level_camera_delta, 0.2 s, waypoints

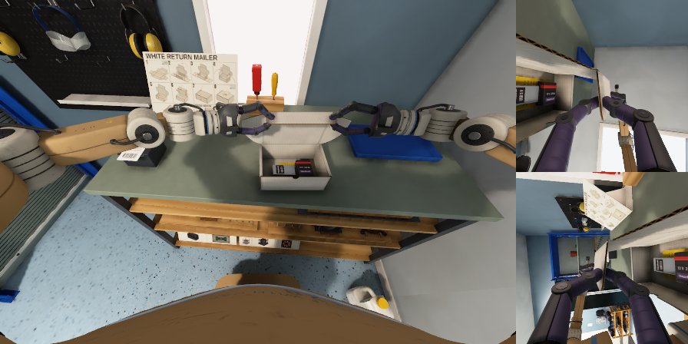R 215 291 419, -93 17 34, 14 99 -9, 0, tips 0 -5 144, 0 7 146. L 33 292 420, 93 17 33, 15 -98 9, 0, tips 0 7 144, 0 -6 146. Base. Head 0 52. Camera 531, 0 79 62, 100 0 0

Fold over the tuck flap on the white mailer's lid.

R501511501516498494500t500523486i500463474 L499511500516503506500t500477486i500535475 B500500500
